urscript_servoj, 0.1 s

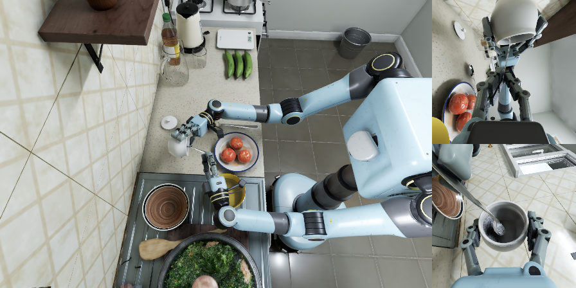R joints 52 -7 51 -92 53 -168, 748 15 229, 53 84 14, 1 -17 98, 84. L joints 39 0 70 89 -72 5, 643 23 190, 30 -95 7, -21 1 98, 2. Torso joints 428. Camera 606 399 965, 1 -48 -88, -100 -4 1
servoj([0.9021, -0.1148, 0.8923, -1.6033, 0.9220, -2.9239]) # right
rq_move(48) # right
servoj([0.6834, -0.0014, 1.2259, 1.5492, -1.2538, 0.0842]) # left
rq_move(250) # left
set_torso([0.428])

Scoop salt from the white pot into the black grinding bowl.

servoj([0.9020, -0.1148, 0.8939, -1.6034, 0.9212, -2.9241]) # right
rq_move(71) # right
servoj([0.6343, -0.0012, 1.3136, 1.5365, -1.2550, 0.1258]) # left
rq_move(255) # left
